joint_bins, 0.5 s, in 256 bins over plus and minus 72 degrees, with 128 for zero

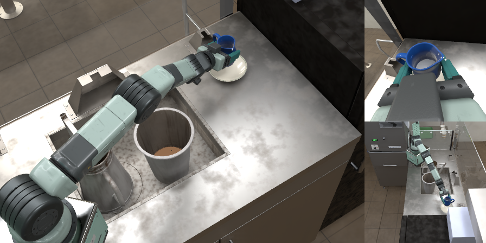R joints 27 82 16 50 19 -17 -33, 781 -332 121, 83 -35 -43, -39 -92 0, 72. Camera -336 -557 1385, 52 20 -83, 25 -97 -8

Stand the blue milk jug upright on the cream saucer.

127 138 130 112 123 134 129 141
